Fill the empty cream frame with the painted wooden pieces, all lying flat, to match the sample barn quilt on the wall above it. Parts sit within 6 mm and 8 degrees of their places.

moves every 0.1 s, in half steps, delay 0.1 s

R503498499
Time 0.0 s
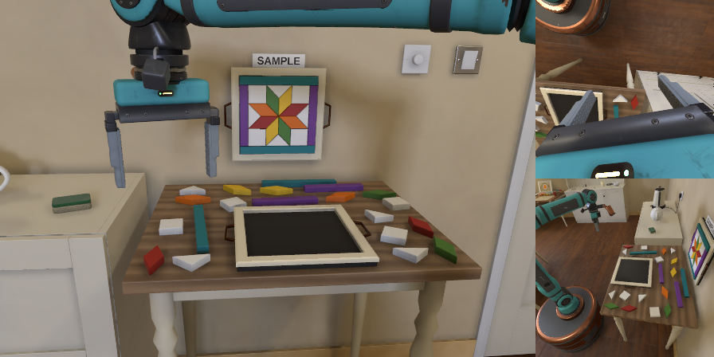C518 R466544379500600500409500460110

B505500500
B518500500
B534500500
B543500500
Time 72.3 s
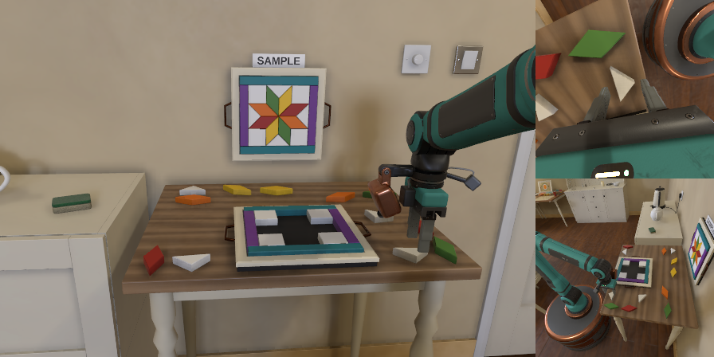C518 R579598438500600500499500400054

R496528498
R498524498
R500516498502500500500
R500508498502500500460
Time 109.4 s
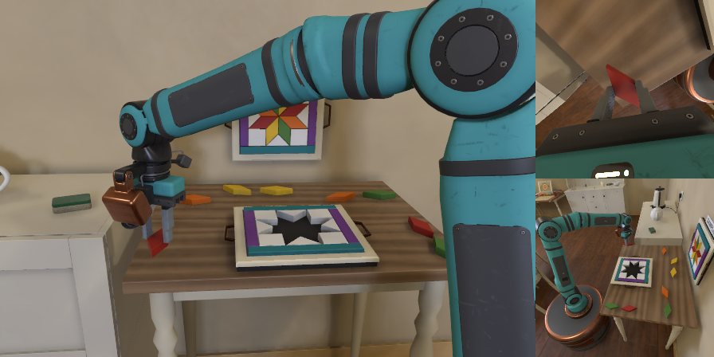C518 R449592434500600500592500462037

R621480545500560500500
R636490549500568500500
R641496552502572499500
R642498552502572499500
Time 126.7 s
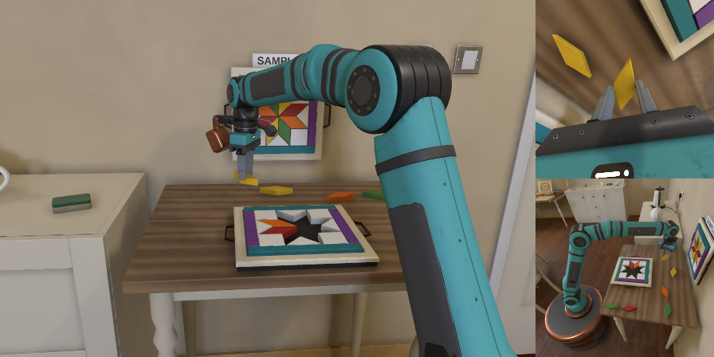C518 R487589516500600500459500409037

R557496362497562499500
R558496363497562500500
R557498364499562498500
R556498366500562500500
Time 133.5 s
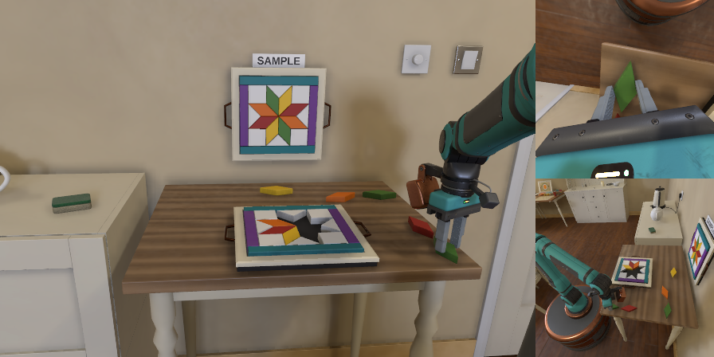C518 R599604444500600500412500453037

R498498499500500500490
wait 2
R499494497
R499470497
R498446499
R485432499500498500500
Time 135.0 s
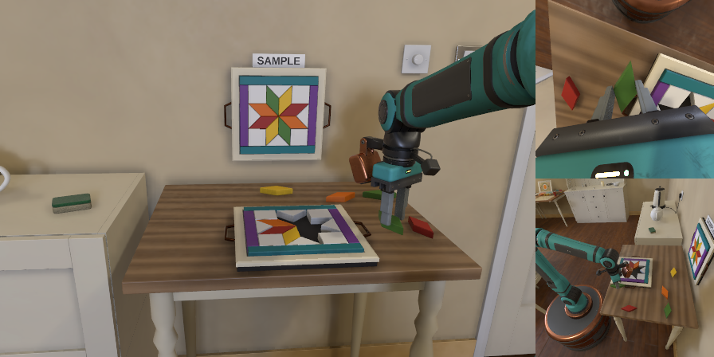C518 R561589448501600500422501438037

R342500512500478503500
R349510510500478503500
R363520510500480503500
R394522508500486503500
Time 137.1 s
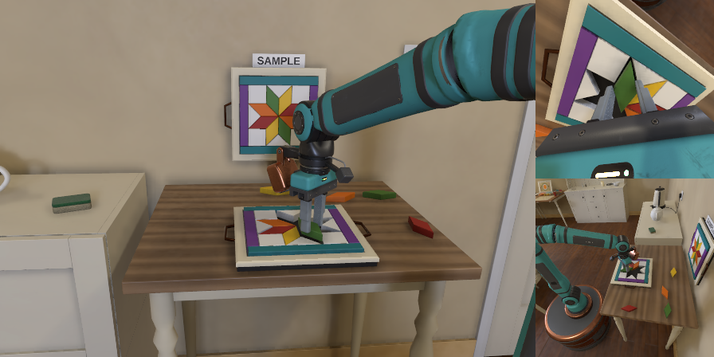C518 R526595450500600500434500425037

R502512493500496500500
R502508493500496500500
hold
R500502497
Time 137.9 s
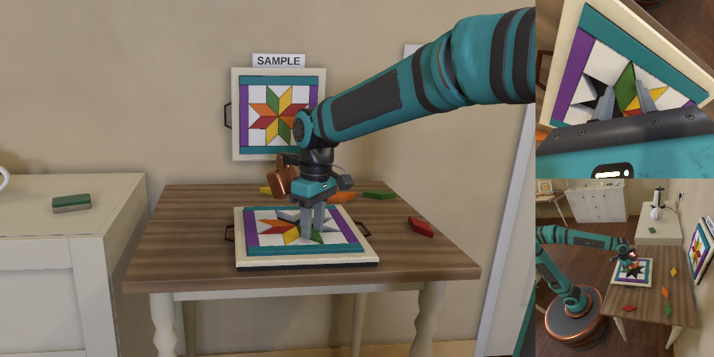C518 R526599449500600500436500424037

R502498499500500500508
hold
hold
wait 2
R500486497
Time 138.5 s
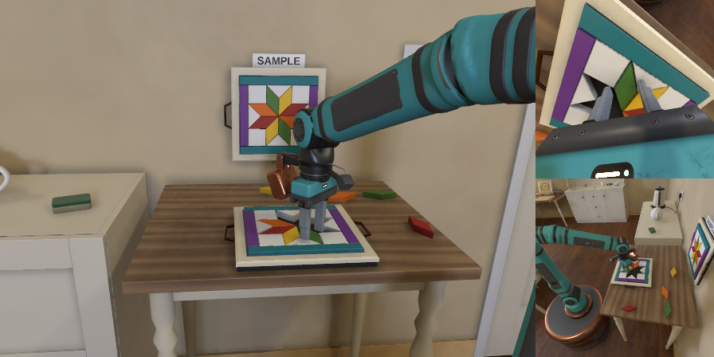C518 R526599449500600500436500424045

R502474499500498500509
R506466510500496500500
R512468529500492500500
R525474562500484500500
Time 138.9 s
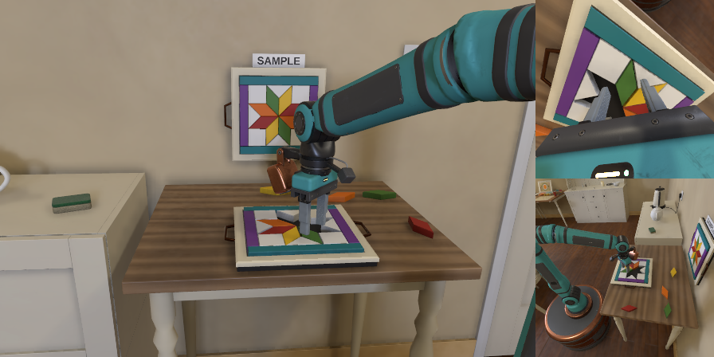C518 R527594451500600500437500422054

R537482588500476500500
R546488613500470500500
R551494625502466499500
R554498631502464499500
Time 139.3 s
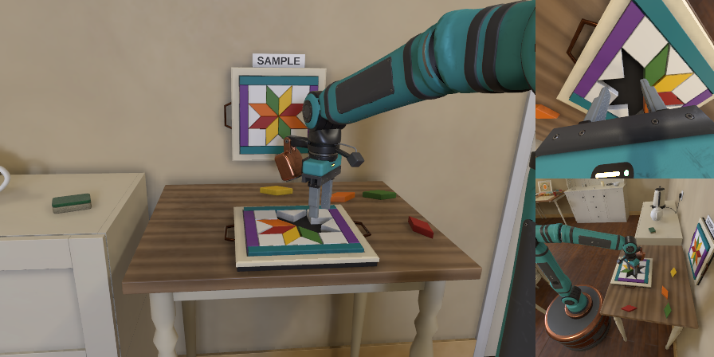C518 R534592470500600499451499413054

R556498634502464499500
R555498633502464499500
R555498633502464499500
R555498631500464500500
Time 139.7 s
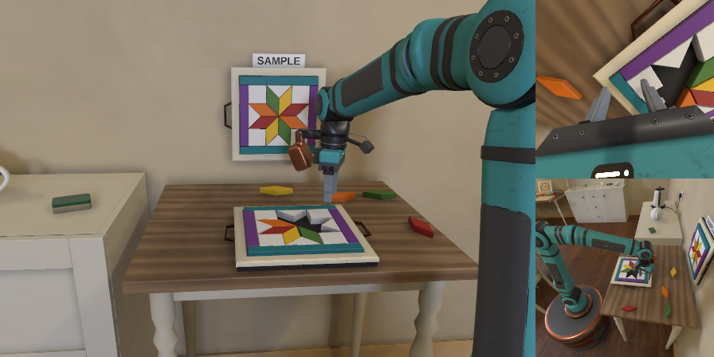C518 R544592494500600500472500404054

R554502630500464500500
R551514626502466500500
R546528614502470500500
R534530587502476500500
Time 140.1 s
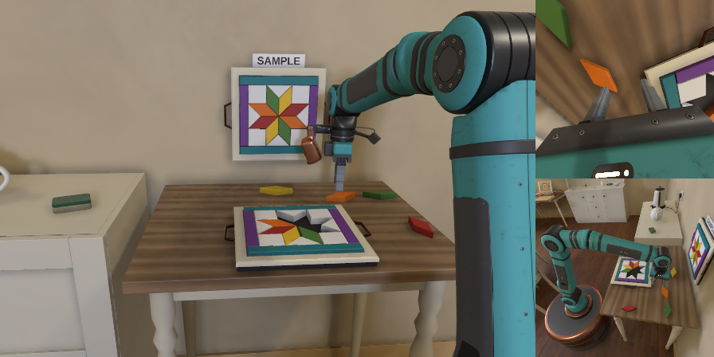C518 R553594517499600499493499400054

R524526556502484498500
R511512528502492498500
hold
hold
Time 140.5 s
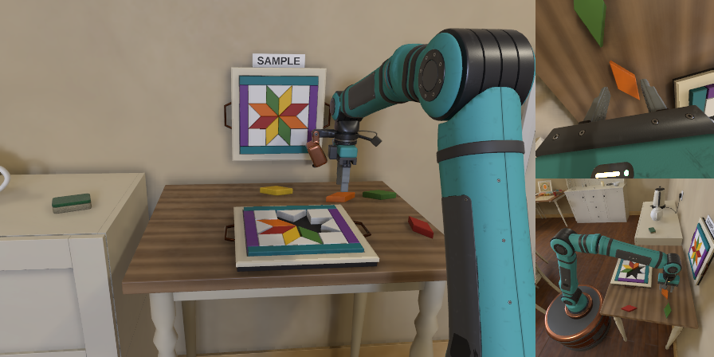C518 R556598524500600500500500400054

hold
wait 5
R498510494500498500500
R498522490
R498528490
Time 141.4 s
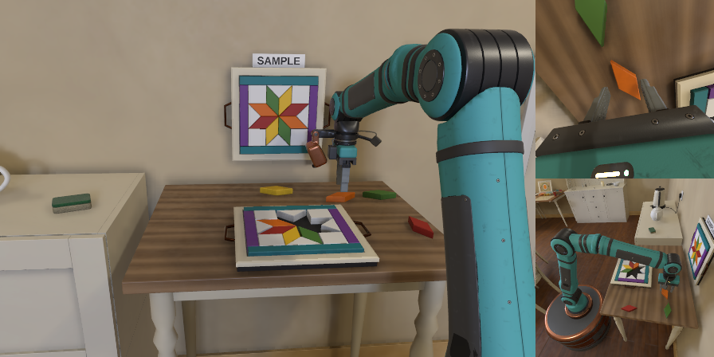C518 R556598524500600500501500400054

R498524494
R500516496
R500506498500500500460
R500500498500500500460
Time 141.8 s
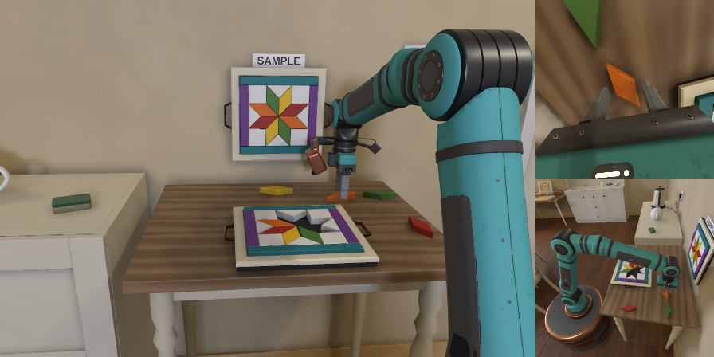C518 R556603523500600500501500400052

R498498498500500500460
R498498498500500500490
R498498498502500500490
R500498498502500500490
hold
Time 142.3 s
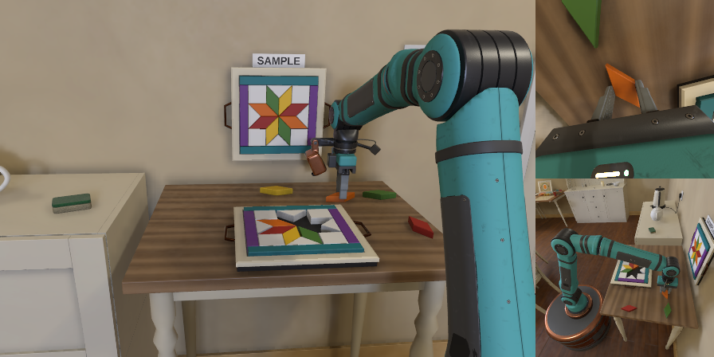C518 R556604523500600500501500400037

hold
R500494498
R500470498
R498444494500500500500
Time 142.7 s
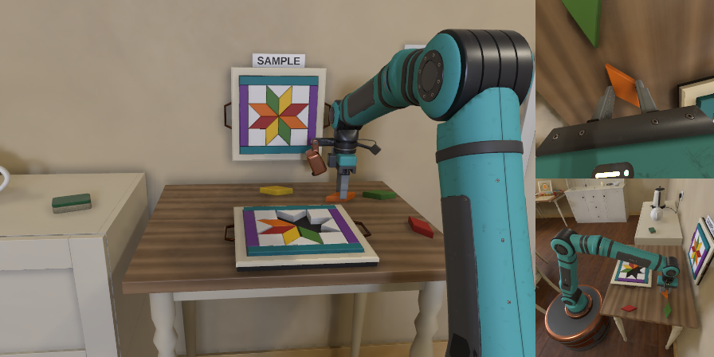C518 R556603523500600500501500400037

R494430482500504500500
R486436466500510500500
R474452436500520500500
R463464404500528500500
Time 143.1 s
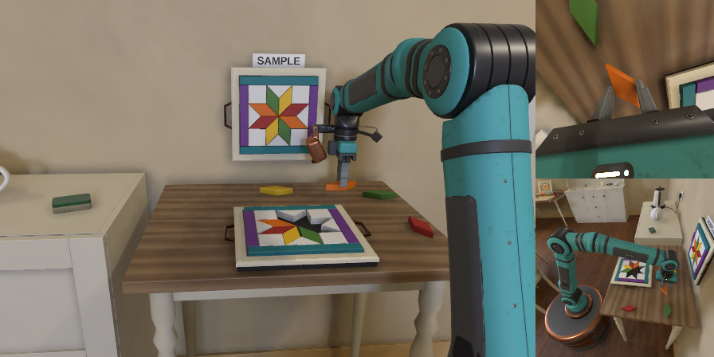C518 R554593520500600500497500400037

R455478378500536500500
R449488364500540500500
R449496360498542500500
R447498358498544500500
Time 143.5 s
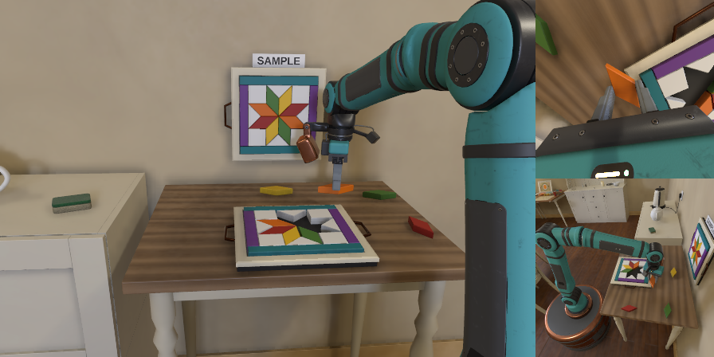C518 R545589496500600500472501404037

R447498359499544502500
R447498360501542502500
R450506364500540500500
R454516378498538501500
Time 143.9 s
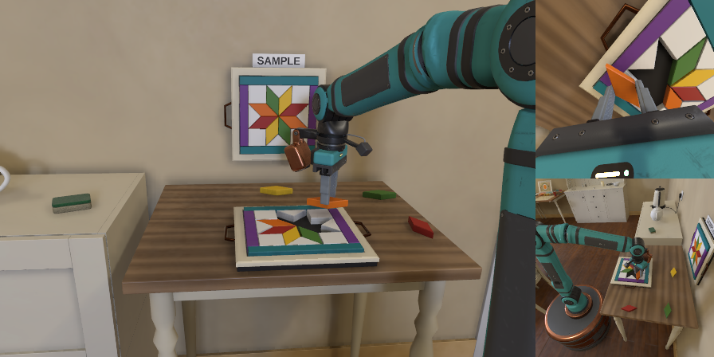C518 R536590471500600501448501415037

R464520407498530501500
R477518438498520501500
R487510467
R496504485
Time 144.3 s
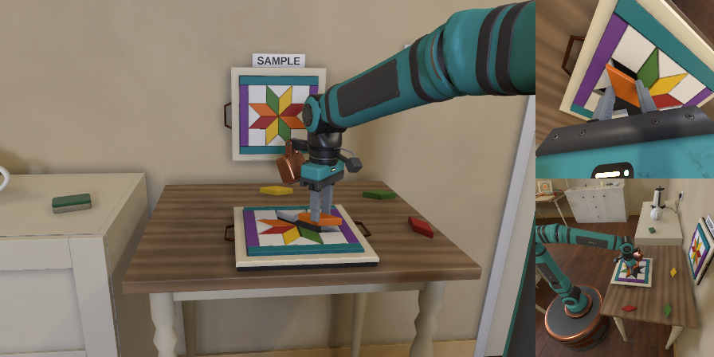C518 R531593458500600500436500423037

hold
hold
hold
hold
hold
R502498499
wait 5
R502502499
R503508500
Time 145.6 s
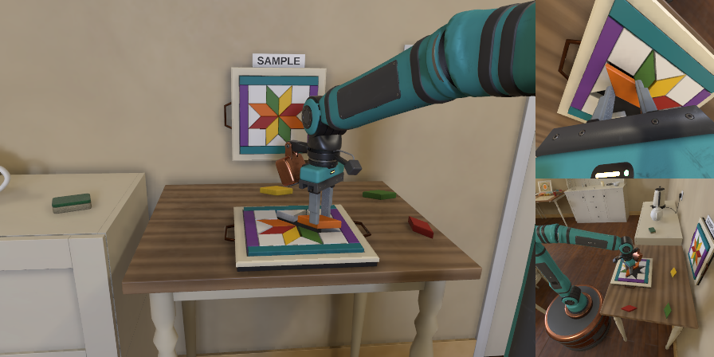C518 R531594458500600500436500423037

R503514500
R502516499
R502516499
R503514497
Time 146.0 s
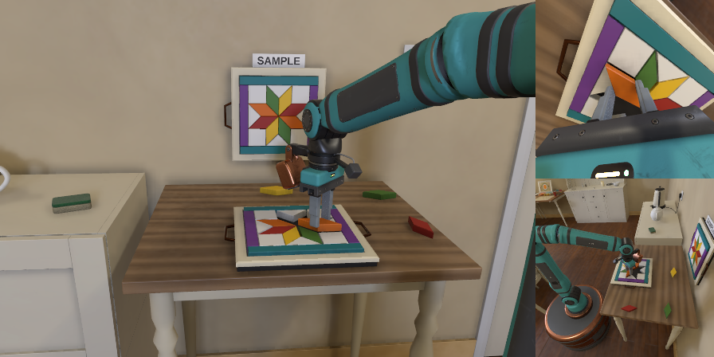C518 R531596458500600499436500423037

R503510497
hold
hold
hold
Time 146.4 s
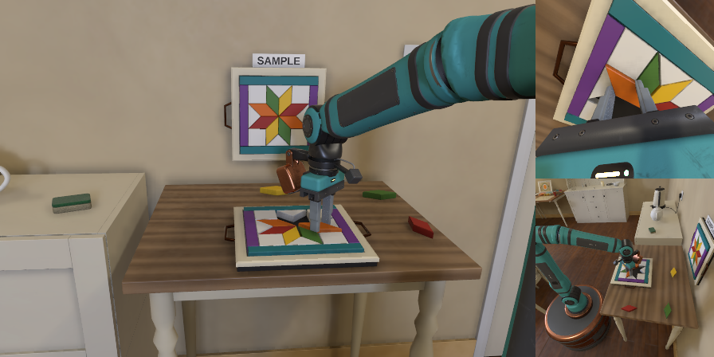C518 R531598458500600500436500423037

R500500497500500500510
R500500497500500500508
hold
hold
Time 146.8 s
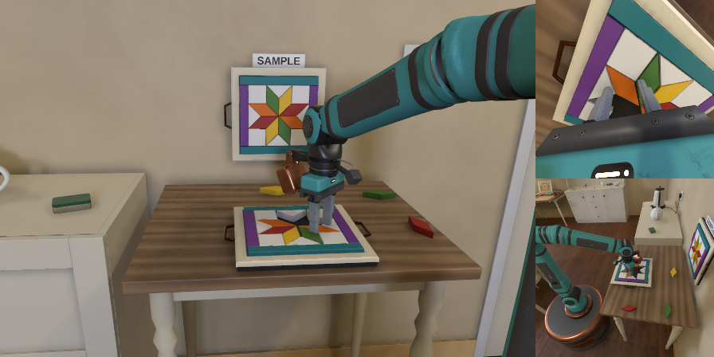C518 R531599457500600500436500423045

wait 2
R502486499
R503476500501500502509
R514470501501502502500
R531470506500504500500
R564476514500506500500
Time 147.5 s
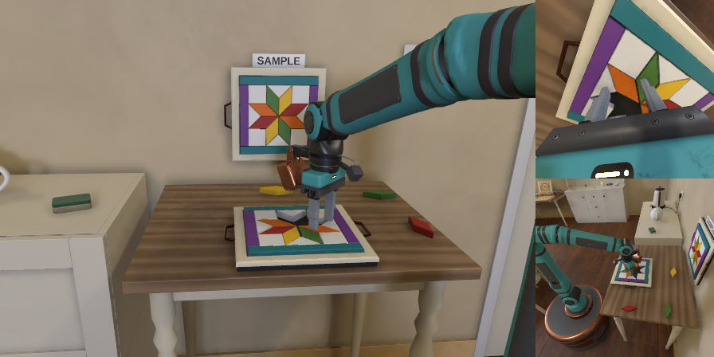C518 R532596458499600500436500423054

R593482520500510500500
R619490527500512500500
R630494529501514499500
R638498530500514497500
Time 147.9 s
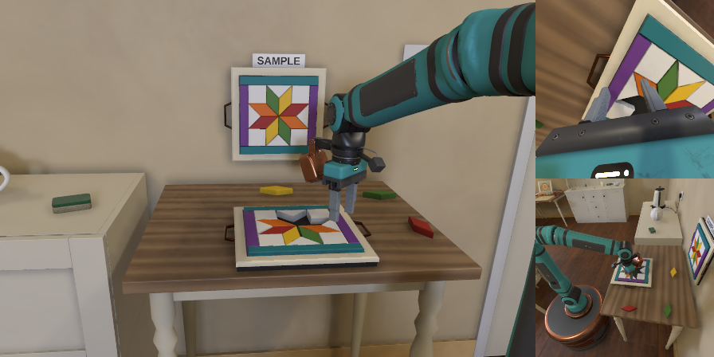C518 R546592461499600500432499427054

R638498530500514497500
R640500531500514497500
R638502531501514499500
R632514530501512499500
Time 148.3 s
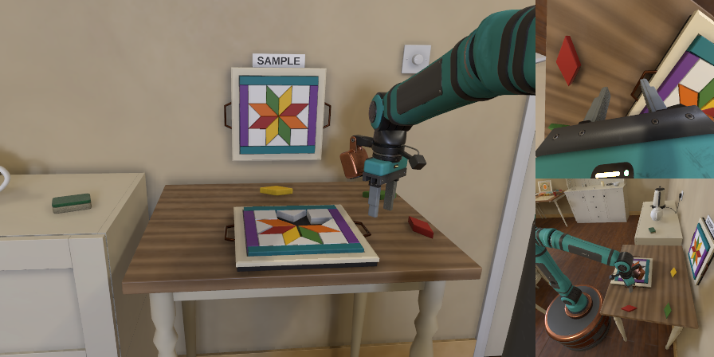C518 R574592468499600500425499434054

R620526527501512498500
R593530520500508497500
R564524513500506497500
R534512506
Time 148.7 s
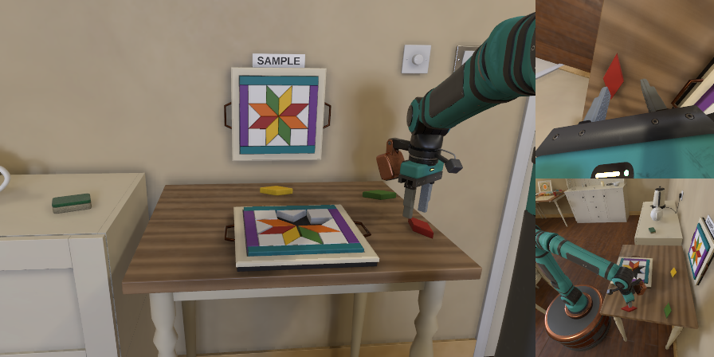C518 R593597472499600500421499439054

hold
hold
hold
hold
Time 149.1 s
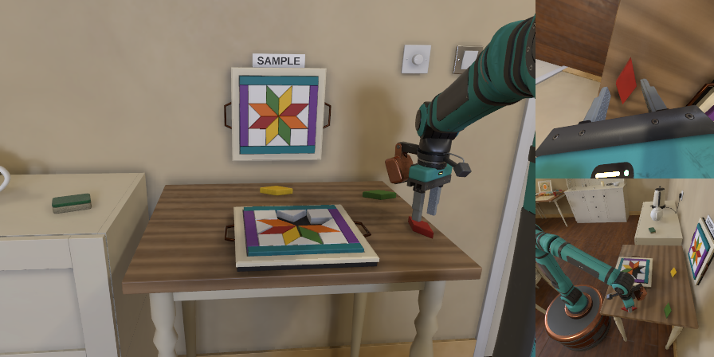C518 R596598473500600500420500440054

hold
hold
R497498498
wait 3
R496510499
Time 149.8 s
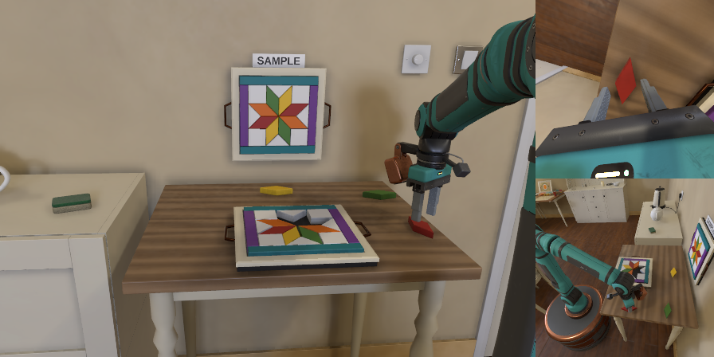C518 R596598473500600500420500440054

R493522500
R494528498
R497524498
R498514496
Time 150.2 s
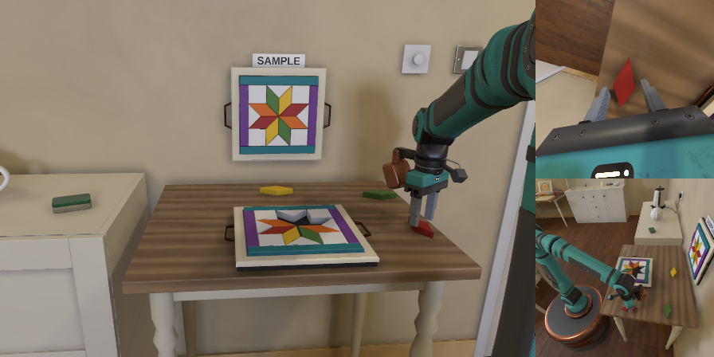C518 R595602473500600500420500440054

R498506499500498500460
R498500499500498500460
R498500499502500501460
R500498497502500501490
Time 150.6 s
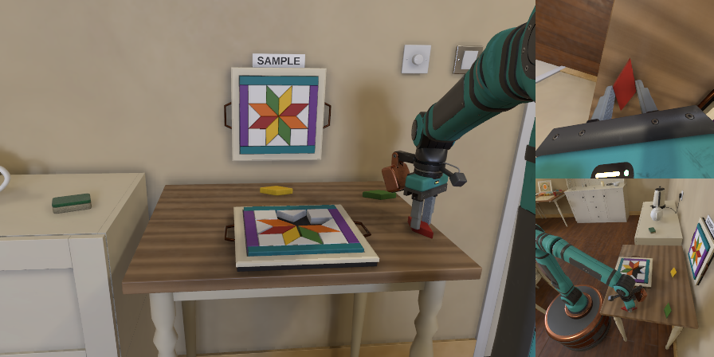C518 R595604473500600500421500439037

R500498497500500500490
R500498497501500498490
hold
hold
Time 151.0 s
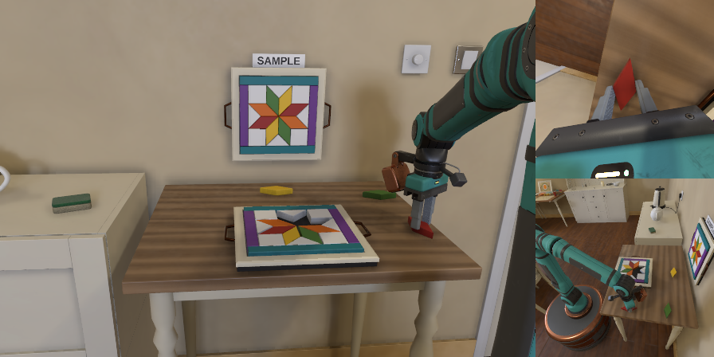C518 R595604473500600500421500439037

R498494499
R498472499
R497446498500502500500
R486432495500508500500
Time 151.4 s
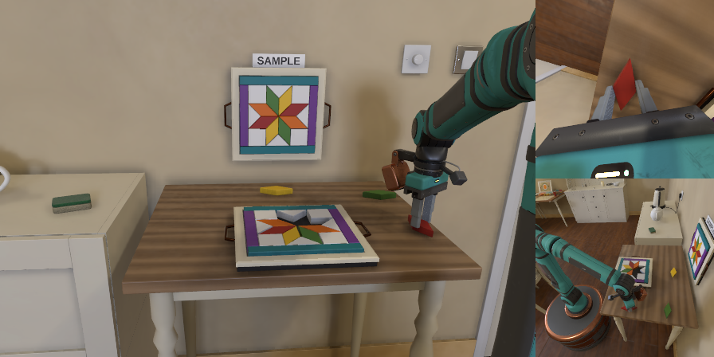C518 R595601473500600500421500439037

R469438494500518500500
R436452492500536500500
R405466490500554500500
R377480486499570502500
